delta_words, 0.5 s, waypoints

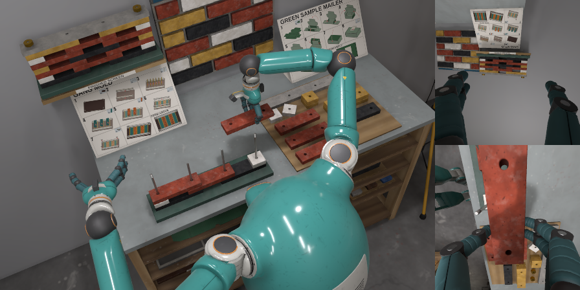R 14 1177 1143, 0 100 0, -40 0 92, 49, tips 0 -33 145, 12 33 147, -12 33 146. L -437 962 760, -27 25 93, -96 0 -28, 126, tips 0 75 145, 12 -74 147, -12 -74 147. Base. Camera 1421, -8 76 65, 99 10 0

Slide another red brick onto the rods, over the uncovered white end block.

R left 38 down 5 near 80 cw 1 close 14t500536486i500471491m500471491 L right 1 up 1 tipaway 0 B500500500
